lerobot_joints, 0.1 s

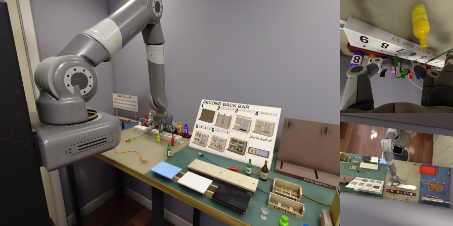R joints -4 45 9 121 -11 -28 -87, 638 183 911, 55 32 -77, -52 85 -1, 15, tips 0 -20 158, 30 124 157, 0 18 160, -30 122 159. Torso joints 861. Base. Camera -106 -501 1275, 73 64 -25, 66 -75 1
{"j1.pos": -4.2, "j2.pos": 44.9, "j3.pos": 9.0, "j4.pos": 121.3, "j5.pos": -11.2, "j6.pos": -28.4, "j7.pos": -86.6, "grip.pos": 10, "thumb_x.pos": 0.0, "thumb_y.pos": -20.3, "thumb_z.pos": 158.3, "index_x.pos": 30.3, "index_y.pos": 124.4, "index_z.pos": 157.0, "middle_x.pos": 0.0, "middle_y.pos": 18.5, "middle_z.pos": 159.8, "ring_x.pos": -30.3, "ring_y.pos": 122.0, "ring_z.pos": 159.5, "t1.pos": 860.5, "forward.pos": 0.0, "left.pos": 0.0, "turn_left.pos": 0.0}

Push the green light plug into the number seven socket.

{"j1.pos": -2.8, "j2.pos": 44.4, "j3.pos": 10.6, "j4.pos": 119.4, "j5.pos": -14.7, "j6.pos": -22.0, "j7.pos": -85.8, "grip.pos": 10, "thumb_x.pos": 0.0, "thumb_y.pos": -20.1, "thumb_z.pos": 158.3, "index_x.pos": 30.3, "index_y.pos": 124.5, "index_z.pos": 157.0, "middle_x.pos": 0.0, "middle_y.pos": 18.6, "middle_z.pos": 159.7, "ring_x.pos": -30.3, "ring_y.pos": 124.9, "ring_z.pos": 156.5, "t1.pos": 860.5, "forward.pos": 0.0, "left.pos": 0.0, "turn_left.pos": 0.0}
